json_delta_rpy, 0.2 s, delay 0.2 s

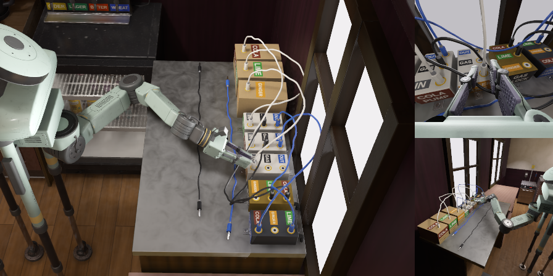R 861 -46 95, 89 -22 -41, -24 -97 0, 24. Base. Camera 693 -1164 1433, 2 67 -74, 100 0 3

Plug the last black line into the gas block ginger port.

{"arm": {"position": {"x": -18.6, "y": 9.5, "z": 10.3}, "rotation": {"roll": -2.3, "pitch": 5.6, "yaw": -2.3}}}
